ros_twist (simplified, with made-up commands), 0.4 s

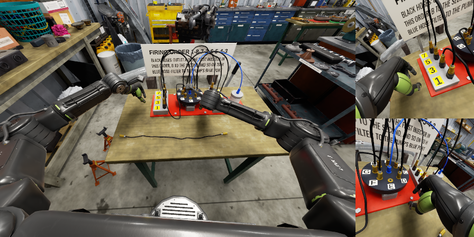R 600 -107 110, 28 17 -95, 84 -52 15, 15, tips 15 26 124, 15 67 125, 7 44 74, -10 41 66, -21 39 60. L 628 231 121, 9 -28 -96, -99 -15 -5, 14, tips 15 -26 124, 15 -68 125, 7 -43 74, -10 -40 66, -21 -39 60. Base. Head 3 49. Camera 102 5 570, 65 4 -76, 6 -100 0

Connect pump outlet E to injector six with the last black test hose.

right_twist: {linear: {x: -0.075, y: -0.097, z: -0.038}, angular: {x: -0.51, y: 0.17, z: 0.43}}
right_gripper: {position: 0.015}
right_thumb: {thumb_x: 0.000, thumb_y: 0.000, thumb_z: 0.000}
right_index: {index_x: 0.000, index_y: 0.000, index_z: 0.000}
right_middle: {middle_x: 0.000, middle_y: 0.000, middle_z: 0.000}
right_ring: {ring_x: 0.000, ring_y: 0.000, ring_z: 0.000}
right_little: {little_x: 0.000, little_y: 0.000, little_z: 0.000}
left_twist: {linear: {x: -0.128, y: 0.073, z: -0.035}, angular: {x: 0.60, y: 0.04, z: -0.16}}
left_gripper: {position: 0.014}
left_thumb: {thumb_x: 0.000, thumb_y: 0.000, thumb_z: 0.000}
left_index: {index_x: 0.000, index_y: 0.000, index_z: 0.000}
left_middle: {middle_x: 0.000, middle_y: 0.000, middle_z: 0.000}
left_ring: {ring_x: 0.000, ring_y: 0.000, ring_z: 0.000}
left_little: {little_x: 0.000, little_y: 0.000, little_z: 0.000}
cmd_vel: {linear: {x: 0.000, y: 0.000}, angular: {z: 0.000}}
head: {pan: 0.00, tilt: 0.00}
